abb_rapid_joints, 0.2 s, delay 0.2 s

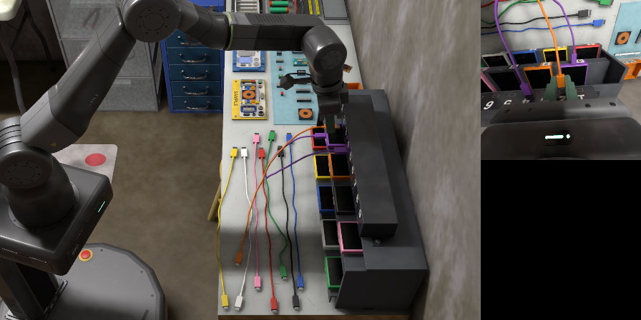R joints -36 52 52 -3 67 18, 660 341 194, 16 6 -99, -32 95 1, 15. Torso joints 485. Camera 757 -610 1158, -21 62 -76, 95 32 0
MoveAbsJ [-35.8,52.4,51.6,-2.7,66.6,17.8], vmax, fine, tool0;
g_MoveTo 14.8;
Set_torso [485.0];

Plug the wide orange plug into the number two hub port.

MoveAbsJ [-35.6,53.6,49.1,-2.6,67.8,17.6], vmax, fine, tool0;
g_MoveTo 0.3;
